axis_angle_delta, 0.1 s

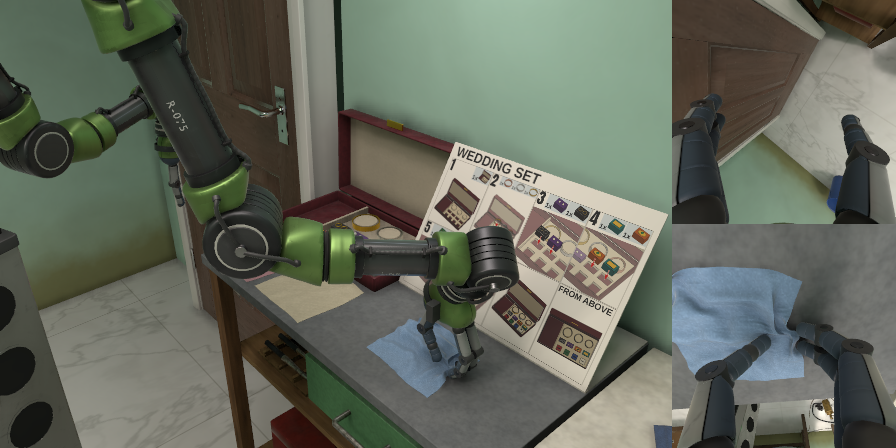R 347 -529 820, -1 -2 -100, -35 -94 2, 28, tips 0 -23 145, 12 22 146, -12 22 146. L 596 220 905, 48 0 -88, -88 0 -48, 126, tips 0 75 145, 12 -74 147, -12 -74 147. Camera -424 -798 1514, 75 46 -47, 51 -86 -4

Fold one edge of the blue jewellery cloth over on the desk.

right position: 0.0 0.0 -0.6; gripper: 2.8; thumb: 0.0 0.0 0.0; index: 0.0 0.0 0.0; middle: 0.0 0.0 0.0
left rotation: -0.41 -0.91 -0.08 0.1
